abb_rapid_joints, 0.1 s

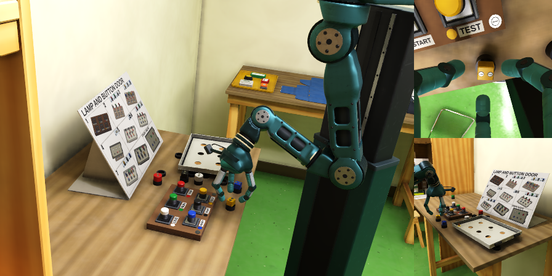R joints 58 -24 139 33 -91 130, 227 -123 52, 0 0 -100, -100 1 0, 48, tips 0 -32 152, 28 16 152, -28 16 152. Torso joints 744. Base. Camera 887 677 696, -52 -75 -42, -84 53 9
MoveAbsJ [58.3,-24.3,139.3,33.1,-90.6,129.9], vmax, fine, tool0;
g_MoveTo 47.8;
Set_thumb [0.0,-32.1,152.0];
Set_index [28.1,16.2,152.3];
Set_middle [-27.8,16.1,151.9];
Set_torso [744.5];
Set_base [0.0,0.0,0.0];

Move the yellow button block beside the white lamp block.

MoveAbsJ [58.8,-25.1,136.5,32.9,-88.1,127.4], vmax, fine, tool0;
g_MoveTo 40.4;
Set_thumb [0.0,-28.8,152.1];
Set_index [24.6,14.5,152.3];
Set_middle [-25.2,14.3,151.9];
Set_base [0.1,0.0,0.0];
